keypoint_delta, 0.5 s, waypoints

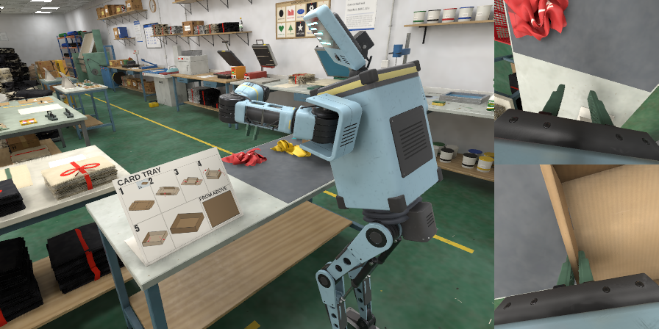R 363 577 1499, 0 100 0, 77 0 64, 9. L -2 441 1377, -23 97 2, 63 17 -76, 44. Base. Camera 1474, -2 40 92, 100 5 0

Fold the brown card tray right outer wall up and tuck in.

R530515515507500506493500494 L500501500501500498500500498 B501500500
